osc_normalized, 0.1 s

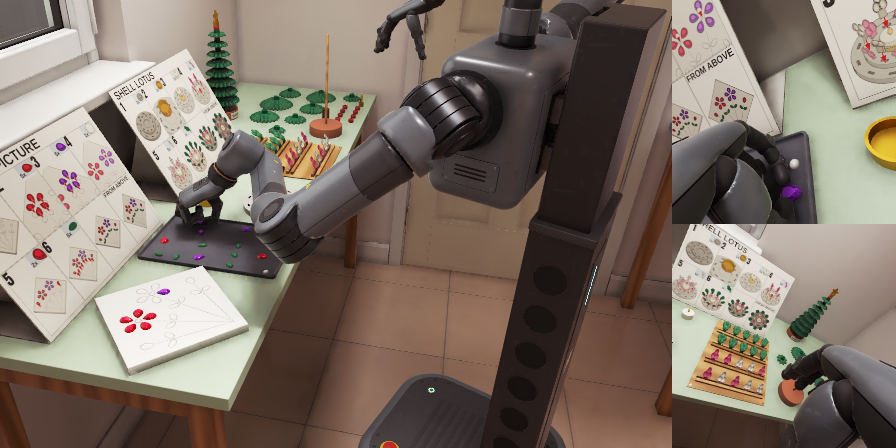R 419 -299 1096, 0 1 -100, 100 0 0, 96, tips 17 -13 122, 29 106 123, 6 107 125, -18 107 121. L 634 213 765, 5 -6 -100, -72 -69 0, 4, tips 17 -31 107, 25 -59 109, 6 -44 66, -13 -41 59. Camera -252 1021 1455, 46 -73 -50, -83 -55 3

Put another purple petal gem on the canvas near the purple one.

[0.000, 0.000, 0.000, 0.000, 0.000, 0.000, -1.00, 0.000, 0.000, 0.000, 0.000, 0.000, 0.000, 0.000, 0.000, 0.000, 0.000, 0.000, 0.000, -0.009, 0.011, 0.033, 0.000, 0.000, 0.000, 1.00, 0.000, 0.000, 0.000, 0.000, 0.000, 0.000, 0.000, 0.000, 0.000, 0.000, 0.000, 0.000]
